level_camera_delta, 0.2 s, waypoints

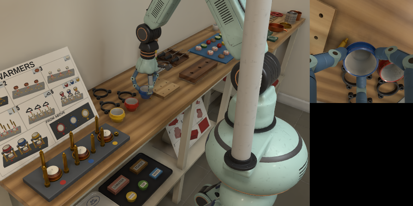R 1 666 1104, 0 100 -1, -66 0 -75, 49, tips 0 -33 146, 27 16 146, -29 16 146. Base. Camera 737, 3 55 83, 100 -6 0

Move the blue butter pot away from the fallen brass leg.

R501473463500500500486t500513496i486492495m516491495 B500500500
